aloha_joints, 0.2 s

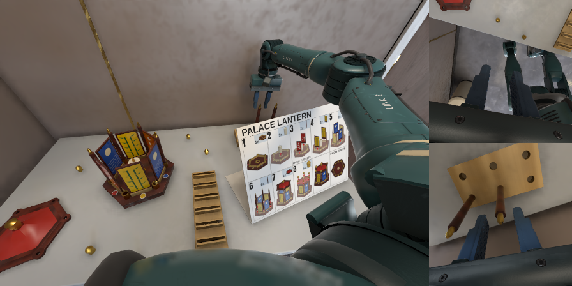R joints 97 48 -104 42 -81 88 21, 567 -502 173, 0 0 -100, 47 88 0, 34. L joints 145 43 -104 105 134 -104 44, 341 184 436, 0 2 -100, -31 -95 -1, 28. Torso joints 373. Base. Head -28 43. Camera 103 -39 527, 65 -34 -68, -46 -89 0
[2.522, 0.759, -1.817, 1.830, 2.331, -1.824, 0.768, 0.25, 1.690, 0.835, -1.810, 0.725, -1.405, 1.528, 0.366, 0.31, 0.373, 0.000, 0.000, 0.000, -0.482, 0.742]

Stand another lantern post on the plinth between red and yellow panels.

[2.522, 0.759, -1.817, 1.831, 2.331, -1.824, 0.768, 0.25, 1.675, 0.837, -1.809, 0.729, -1.405, 1.513, 0.369, 0.31, 0.373, 0.000, 0.000, 0.000, -0.481, 0.742]
